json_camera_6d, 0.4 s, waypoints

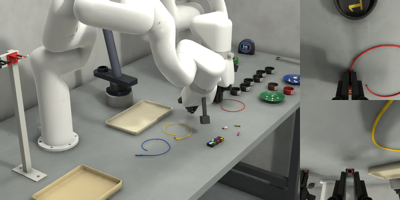R 141 16 1668, -15 45 88, -97 11 -22, 11. L 245 -15 1805, 2 91 41, 74 26 -62, 4. Camera 758, -2 -91 -41
{"right": {"position": [0.141, 0.016, 1.668], "rotation": [0.196, 0.889, -0.415, -0.969, 0.111, -0.220], "gripper": 0.011}, "left": {"position": [0.245, -0.015, 1.805], "rotation": [0.669, -0.315, 0.673, 0.743, 0.264, -0.615], "gripper": 0.004}}

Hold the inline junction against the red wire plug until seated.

{"right": {"position": [0.181, -0.002, 1.720], "rotation": [-0.342, 0.868, -0.359, -0.888, -0.173, 0.426], "gripper": 0.000}, "left": {"position": [0.246, -0.016, 1.806], "rotation": [0.669, -0.316, 0.673, 0.743, 0.264, -0.615], "gripper": 0.001}}
